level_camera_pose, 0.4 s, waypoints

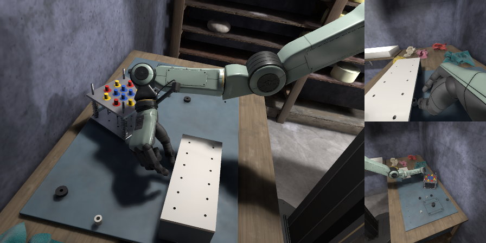R 23 543 429, 58 76 -30, -45 -1 -89, 9, tips 20 36 149, 21 76 150, 8 52 90, -13 48 80. Base. Camera 1493, 8 66 75, 99 -12 0
R506636357558576470455499411009t500500500i500500500m500500500r500500500 B500500500

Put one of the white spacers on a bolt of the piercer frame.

R507637357557576470454499411013t499496500i499504500
